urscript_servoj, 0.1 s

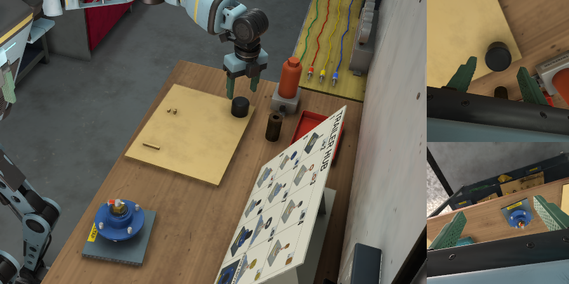R joints 150 43 -79 127 -47 100 -88, 285 -156 331, 0 0 -100, 0 100 0, 110. L joints 118 46 -98 63 94 -86 -23, 613 416 92, 0 1 -100, 64 77 1, 66. Torso joints 424. Base. Camera 889 -693 992, -21 68 -70, 93 36 7
servoj([2.6197, 0.7425, -1.3726, 2.2244, -0.8243, 1.7445, -1.5438]) # right
rq_move(0) # right
servoj([2.0584, 0.8075, -1.7048, 1.0973, 1.6415, -1.5055, -0.4035]) # left
rq_move(101) # left
set_torso([0.424])
set_base([0.000, 0.000, 0.0000])

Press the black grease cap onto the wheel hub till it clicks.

servoj([2.0222, 0.7968, -1.7020, 1.0803, 1.6319, -1.4750, -0.4091]) # left
set_base([0.000, 0.000, -0.0001])
